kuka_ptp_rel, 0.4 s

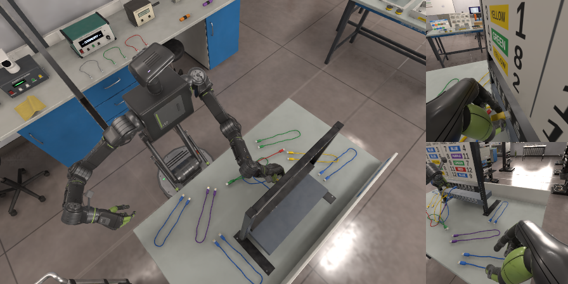R joints -20 63 52 102 112 -90 6, 332 -425 287, -12 63 -77, 98 18 -1, 14, tips 15 26 124, 15 68 125, 7 43 74, -10 41 66, -22 39 59. L joints 59 -2 -31 59 -26 -99 115, 688 185 203, 55 7 -83, 0 -100 -9, 3, tips 14 -34 124, 16 -58 126, 6 -45 62, -10 -43 56, -22 -42 51. Torso joints 451. Base. Camera 809 -284 1322, -40 30 -87, 67 74 -6

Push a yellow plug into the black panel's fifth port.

R: PTP_REL {A1 0.01, A2 0.00, A3 -0.11, A4 -0.09, A5 -0.01, A6 0.05, A7 -0.10}
R: GRIP(13.5)
L: PTP_REL {A1 1.68, A2 0.27, A3 -2.46, A4 -2.41, A5 2.58, A6 0.41, A7 1.84}
L: GRIP(0.0)
L: SET_thumb({thumb_x 4.1, thumb_y -21.2, thumb_z -12.5})
L: SET_index({index_x 4.8, index_y 20.8, index_z -13.6})
L: SET_middle({middle_x 0.0, middle_y 1.1, middle_z 2.0})
L: SET_ring({ring_x 0.1, ring_y 0.2, ring_z 1.1})
